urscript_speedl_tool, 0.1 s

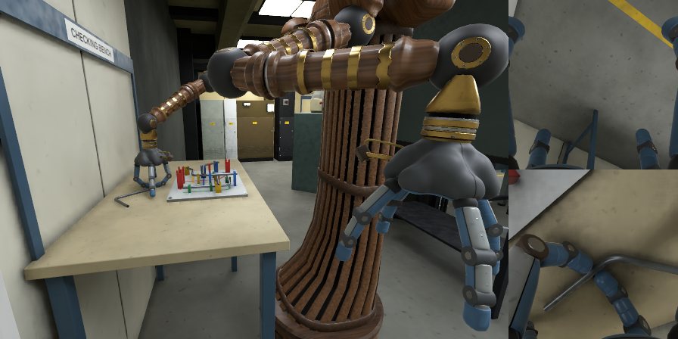R -451 344 1049, 0 100 0, -94 0 -35, 11, tips 0 -15 162, 146 0 157, 0 16 162, -146 0 158. L 247 223 333, -9 100 -3, 4 3 100, 195, tips 0 110 179, 110 0 179, 0 -110 179, -110 0 179. Base. Camera 344, 0 24 97, 100 0 0

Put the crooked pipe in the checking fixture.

speedl(in_tool([0.000, 0.000, 0.000, 0.00, 0.00, 0.00]), a=5) # right
rq_move(251) # right
set_thumb([0.000, 0.014, -0.001]) # right
set_index([0.000, 0.000, 0.000]) # right
set_middle([0.000, -0.016, -0.002]) # right
set_ring([0.000, 0.000, 0.000]) # right
speedl(in_tool([0.000, 0.000, 0.000, 0.00, 0.00, 0.00]), a=5) # left
rq_move(0) # left
set_thumb([0.000, 0.000, 0.000]) # left
set_index([0.000, 0.000, 0.000]) # left
set_middle([0.000, 0.000, 0.000]) # left
set_ring([0.000, 0.000, 0.000]) # left
set_base([0.000, 0.000, 0.00])
